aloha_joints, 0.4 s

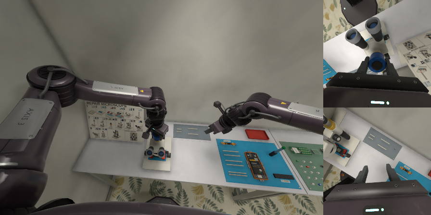R joints 100 60 -118 110 -52 -6 -80, 497 -235 283, 27 18 -95, 59 -81 2, 54. L joints 94 20 -113 98 -69 0 137, 447 58 256, 2 1 -100, 49 87 2, 45. Torso joints 948. Base. Head 5 48. Camera 129 5 838, 67 6 -74, 9 -100 0
[1.647, 0.353, -1.965, 1.702, -1.197, 0.001, 2.397, 0.41, 1.747, 1.053, -2.055, 1.915, -0.909, -0.108, -1.390, 0.49, 0.948, 0.000, 0.000, 0.000, 0.088, 0.831]

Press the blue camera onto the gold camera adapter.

[1.641, 0.355, -1.969, 1.702, -1.196, -0.002, 2.393, 0.32, 1.751, 1.055, -2.053, 1.919, -0.914, -0.107, -1.387, 0.49, 0.947, 0.000, 0.000, 0.000, 0.088, 0.831]
